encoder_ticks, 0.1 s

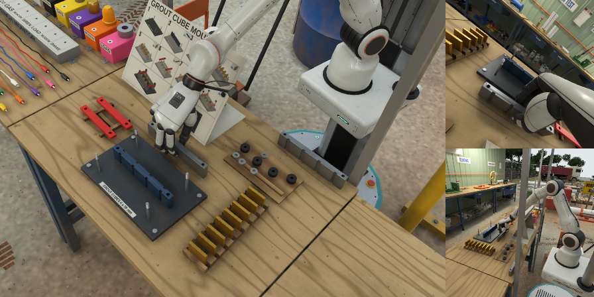R joints 17 28 107 55 22 -85, 692 -107 37, 2 1 -100, 99 17 2, 12, tips 21 51 176, 34 84 178, 9 84 178, -14 58 86, -30 57 77. Torso joints 493. Base. Camera 1143 574 1011, -44 -47 -77, -79 61 7
2242,2367,3264,2668,2296,1076,12,21,51,176,34,84,178,9,84,178,-14,58,86,-30,57,77,493,0,0,2048

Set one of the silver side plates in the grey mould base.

2242,2351,3263,2625,2306,1116,0,24,78,165,31,68,173,8,69,171,-14,58,82,-30,58,74,493,0,0,2048
